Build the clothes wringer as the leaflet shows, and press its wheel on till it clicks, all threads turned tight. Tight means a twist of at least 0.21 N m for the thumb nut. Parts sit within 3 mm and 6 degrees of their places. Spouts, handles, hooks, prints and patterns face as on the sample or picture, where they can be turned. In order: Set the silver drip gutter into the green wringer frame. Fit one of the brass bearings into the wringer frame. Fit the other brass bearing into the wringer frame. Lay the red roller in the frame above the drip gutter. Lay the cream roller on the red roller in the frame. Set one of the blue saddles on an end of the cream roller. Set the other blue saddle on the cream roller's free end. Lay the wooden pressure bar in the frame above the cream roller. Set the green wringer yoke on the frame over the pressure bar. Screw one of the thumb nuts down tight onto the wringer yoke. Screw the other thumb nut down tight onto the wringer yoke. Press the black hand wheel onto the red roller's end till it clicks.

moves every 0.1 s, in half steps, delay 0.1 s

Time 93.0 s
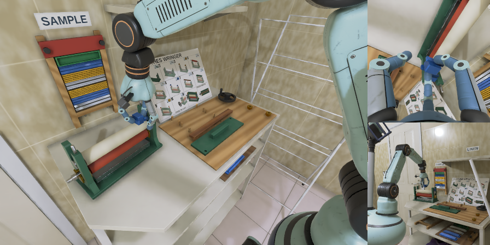C537 R465580362490599509425487564045t500453646i521508646m479510647e547489319

R409484435
R413486436498498501500
R413490436498498501500
R413492436
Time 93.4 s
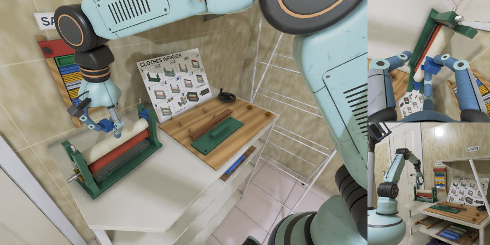C537 R446576348490599508424487564045t500453646i521508646m479510647e535496316

R422498442
R436504452
R455512467
R472518481
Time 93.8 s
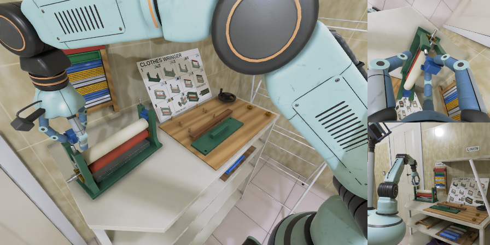C537 R430576336490599508424487563045t500453646i521508646m479510647e522506312

R487514493
hold
hold
hold
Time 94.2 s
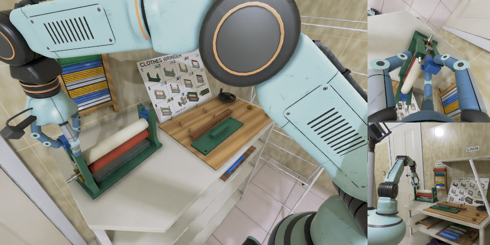C537 R427579334490599508424487563045t500453646i521508646m479510647e519510311

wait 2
R503504500
R503510500501498502500
R500510500
R500510500503500500500
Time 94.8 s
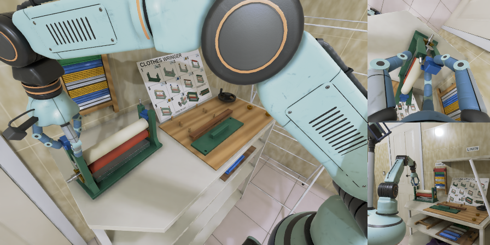C537 R428580334489599508424486563045t500453646i521508646m479510647e519509311

R500512500
R500510500
R500510500
R500512500
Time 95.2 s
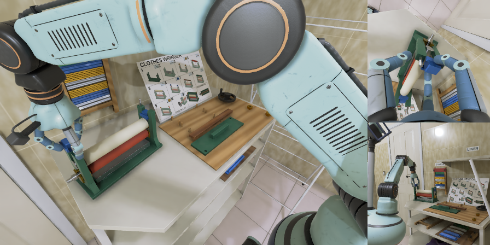C537 R428582334489599510423485563045t500453646i521508646m479510647e519509311

R500512500
R500510500
R500510500
R500510500
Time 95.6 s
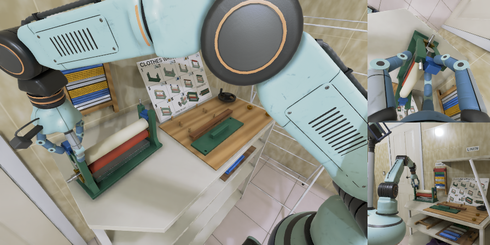C537 R428584334489599510423485563045t500453646i521508646m479510647e519509311

R500510500
R500510500
R500510500
R500510500
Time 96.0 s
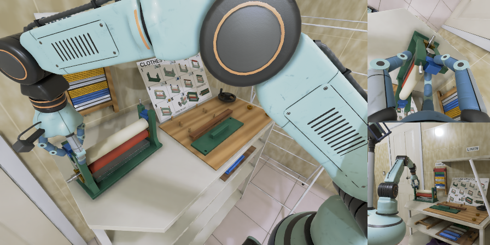C537 R428587334489599510423485563045t500453646i521508646m479510647e519510311

R500510500
R500510500
R500510500
R500510500
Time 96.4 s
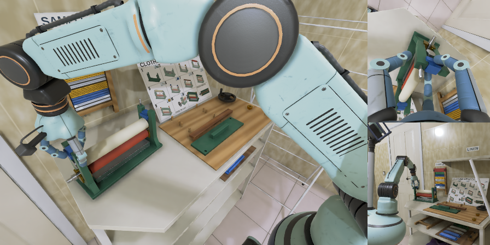C537 R428589334489599510424485563045t500453646i521508646m479510647e518510311

R500510500
R500510500
R500512500
R500510500
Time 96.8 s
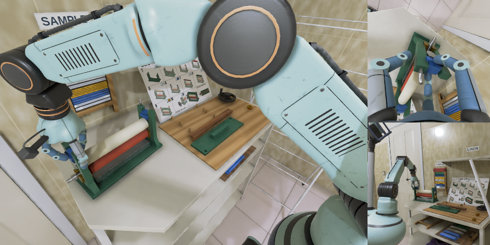C537 R428591334489599510424485563045t500453646i521508646m479510647e518510311

R500506500
hold
hold
hold
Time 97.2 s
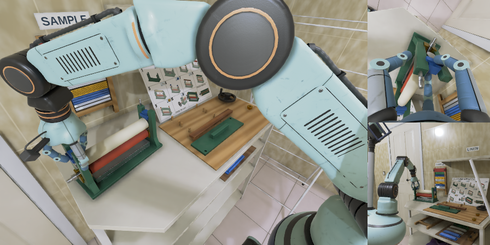C537 R427593334489599510424485563045t500453646i521508646m479510647e518511311

Ri495499498m505499498
Ri499500500m501500500
Rt500498500i502501500m498501500
Rt500495500i503503500m496502500
Rt500489500i514510500m486509500
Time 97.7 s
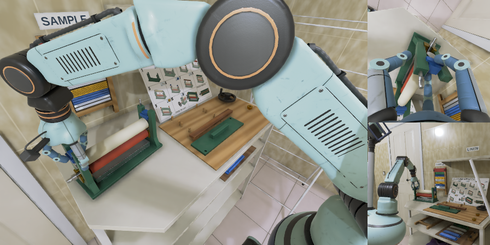C537 R428593334489599510424485563048t500452646i523509647m478510647e518511311

Rt500492500i520514499m480513499
Rt500499500i516511500m485511500
Rt500505500i508507500
Rt500508500
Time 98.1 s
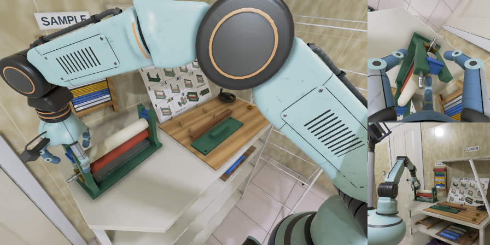C537 R428593334489599510424485563081t500445646i540522647m460522647e518511311

Rt500507500
R500490500
R501474502
R509462505
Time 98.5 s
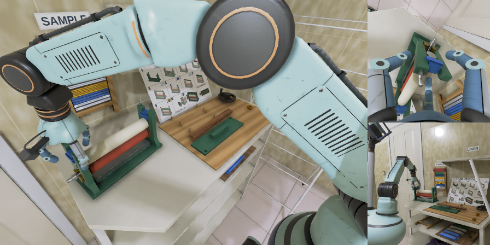C537 R427591334489599510423485563078t500453646i541524647m459523647e518511311

R521460514
R540466527
R562474542499500498500
R578484553
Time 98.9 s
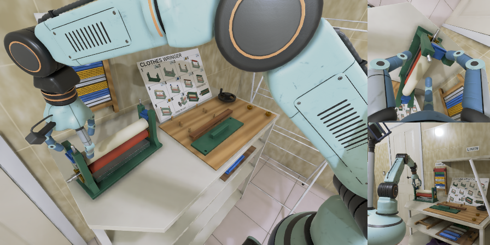C537 R434583339489599510423485563078t500453646i541524647m459523647e523505312

R585494558499502498500
R588500558499502498500
R589504560
R586508559499502498500
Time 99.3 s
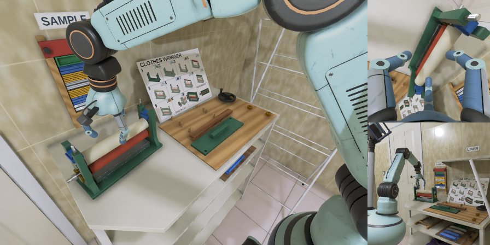C537 R453582351489599509424486563078t500453646i541524647m459523647e536495316

R586510559497502497500
R586512559
R583514559499502496500
R583516559499502496500
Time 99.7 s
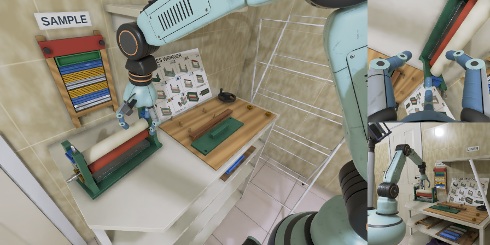C537 R472585364490599507424488564078t500453646i541524647m459523647e547489319

R582518560497502497500
R581520563496504495500
R578524566497504493500
R574530566497506493500
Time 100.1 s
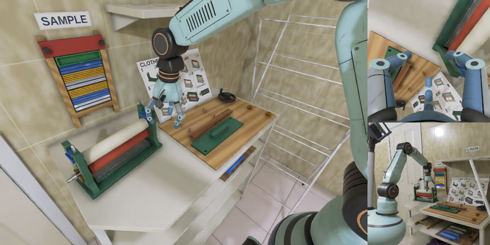C537 R490589377493600505426492566078t500453646i541524647m459523647e553487323

R569536570495506494500
R568536571495506494500
R569532570497504493500
R575530568
